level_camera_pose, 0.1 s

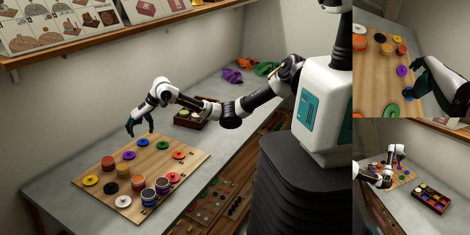R -161 667 1044, 0 100 0, -96 0 -26, 66, tips 15 6 125, 24 87 125, 6 87 125, -10 40 66, -21 40 60. Base. Camera 792, -1 50 87, 100 1 0
R460667511500600500404500474066t500500500i500500500m500500500r500500500l500500500 B500500500

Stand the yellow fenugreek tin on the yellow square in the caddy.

Rl499500500 B518523552
